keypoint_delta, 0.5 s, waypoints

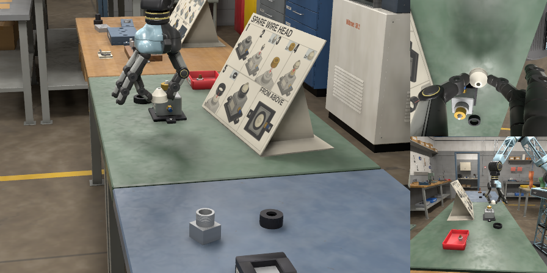R -112 455 1669, 1 100 0, -97 1 -26, 33, tips 0 -30 176, 30 101 174, 0 26 178, -30 104 173. Camera 1436, 0 32 95, 100 -1 0

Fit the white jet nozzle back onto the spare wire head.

R509467604484499496512499503t500511497i500503498m500483495r500495502
